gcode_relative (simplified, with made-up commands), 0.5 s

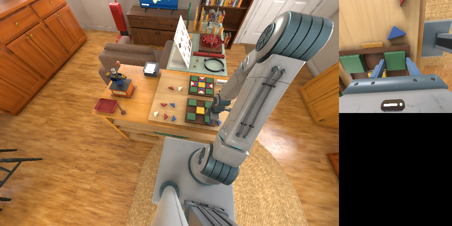R 382 -47 44, 0 -1 -100, -100 -2 0, 59. Base. Camera -12 162 757, 47 9 -88, 19 -98 0

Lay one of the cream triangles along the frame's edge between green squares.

G91 G1 X49.0 Y-38.5 Z28.5 A0.4 B0.2 C-6.8 S37.2
